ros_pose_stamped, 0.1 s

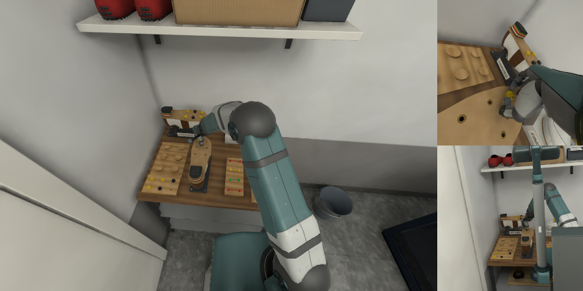R 610 339 127, 0 0 -100, 86 50 0, 12, tips 18 29 106, 18 66 108, 6 45 69. Base. Head 5 50. Camera 17 180 813, 64 6 -77, 9 -100 0
pose: {position: {x: 0.6101, y: 0.3389, z: 0.1268}, orientation: {x: 0.498, y: 0.867, z: 0.001, w: 0.001}}
gripper: {position: 0.0115}
thumb: {thumb_x: 0.0180, thumb_y: 0.0288, thumb_z: 0.1065}
index: {index_x: 0.0184, index_y: 0.0657, index_z: 0.1081}
middle: {middle_x: 0.0062, middle_y: 0.0450, middle_z: 0.0690}
base: {forward: 0.0000, left: 0.0000, turn_left: 0.000}
head: {pan: 0.088, tilt: 0.874}

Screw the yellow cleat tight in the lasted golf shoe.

pose: {position: {x: 0.6108, y: 0.3381, z: 0.1266}, orientation: {x: 0.498, y: 0.867, z: 0.000, w: 0.002}}
gripper: {position: 0.0080}
thumb: {thumb_x: 0.0057, thumb_y: 0.0314, thumb_z: 0.1064}
index: {index_x: 0.0292, index_y: 0.0616, index_z: 0.1081}
middle: {middle_x: 0.0062, middle_y: 0.0450, middle_z: 0.0688}
head: {pan: 0.089, tilt: 0.874}
